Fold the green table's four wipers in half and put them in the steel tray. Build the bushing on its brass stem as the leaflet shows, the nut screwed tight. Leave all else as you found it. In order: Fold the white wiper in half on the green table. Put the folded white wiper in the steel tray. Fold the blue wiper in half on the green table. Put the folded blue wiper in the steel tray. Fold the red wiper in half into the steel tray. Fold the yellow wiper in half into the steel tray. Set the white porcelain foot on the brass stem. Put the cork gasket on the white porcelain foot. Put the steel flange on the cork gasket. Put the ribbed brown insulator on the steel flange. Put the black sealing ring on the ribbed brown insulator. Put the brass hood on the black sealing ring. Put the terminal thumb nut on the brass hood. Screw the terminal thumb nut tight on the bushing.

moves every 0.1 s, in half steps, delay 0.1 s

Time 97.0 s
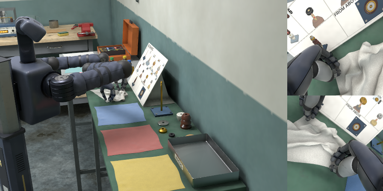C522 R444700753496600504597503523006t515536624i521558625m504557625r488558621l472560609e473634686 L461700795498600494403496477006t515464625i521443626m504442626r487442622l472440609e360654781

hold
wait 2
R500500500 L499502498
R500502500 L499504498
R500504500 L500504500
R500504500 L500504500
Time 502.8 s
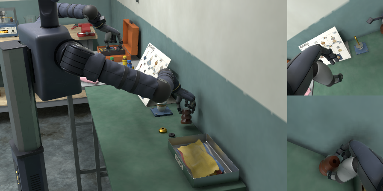C522 R550682664500600501600500506028t516518624i516576626m507545563r490543556l478541551e514623582 L461613708502600495415500448033t516478625i524429626m506429626r490460566l478461559e376570749

R496462501508484501500
R494456502510482503500
R492454503510482503500
R491456501508482501500
R490456503508480501500e510478476
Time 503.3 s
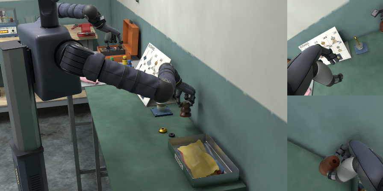C522 R549672665498600508598500520028t516518624i516576626m507545563r490543556l478541551e516619575 L461613708502600495415500448033t516478625i524429626m506429626r490460566l478461559e376570749

R487456507508482501500e509476479
R489456508507482503500
R487456509507482503500
R485454513507484503500
R479454522507484503500
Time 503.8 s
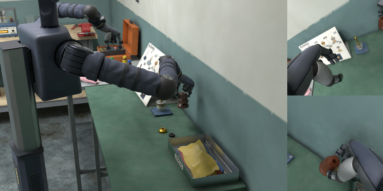C522 R546661667495599515593500537028t516518624i516576626m507545563r490543556l478541551e518614570 L461613708502600496415500448033t516478625i524429626m506429626r490460566l478461559e376570749

R476452532507484503500
R472448540505484504500
R468450545505484504500t501521495
R467454550504484502500
R467460553504486502500e503482542
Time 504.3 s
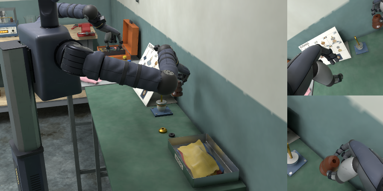C522 R539649676489598519587500550028t516518624i516576626m507545563r490543556l478541551e519611574 L461613708502600496415500448033t516478625i524429626m506429626r490460566l478461559e376570749

R466466556504486502500e501482546
R468474555504486502500e498488548
R470484554501488502500e495492548
R470490554500488500500
R469494557502488499500
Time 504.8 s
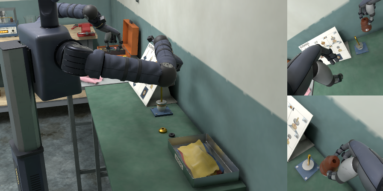C522 R531641691485597519579500561028t515518624i516577626m507545563r490543556l478541551e519607586 L461613708502600496415500448033t516478625i524429626m506429626r490460566l478461559e376570749

R472494554502490499500
R476496552500492500500
R478496545500494500500
R483498534502494499500
R491498521
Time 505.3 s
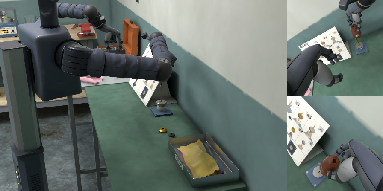C522 R523641705483597518574500568028t515518624i516577626m507545563r490543556l478541551e516607600 L461613708502600496415500448033t516478625i524429626m506429626r490460566l478461559e376570749

R496498508
hold
hold
hold
hold
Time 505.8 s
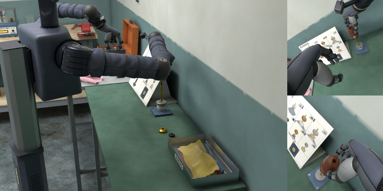C522 R522641708484597518572499569028t515518624i516577626m507545563r490543556l478541551e515607602 L461613708502600496415500448033t516478625i524429626m506429626r490460566l478461559e376570749

hold
hold
R500500497
R500504497
R502506499
R502506499
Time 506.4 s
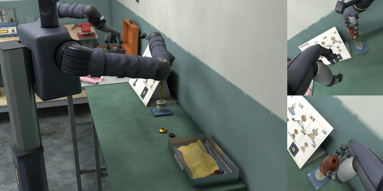C522 R522641708484597518573499569028t515518624i516577626m507545563r490543556l478541551e515607602 L461613708502600496415500448033t516478625i524429626m506429626r490460566l478461559e376570749

R500506500
R499508498
R499508498
R499508498
R499510498
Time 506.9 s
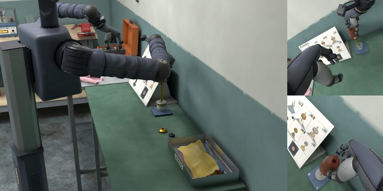C522 R522644708484597518572499569028t515518624i516577626m507545563r490543556l478541551e514608602 L461613708502600496415500448033t516478625i524429626m506429626r490460566l478461559e376570749

R499510498e501498502
R500508500
R500506500500500500500
R499508498
R499508498
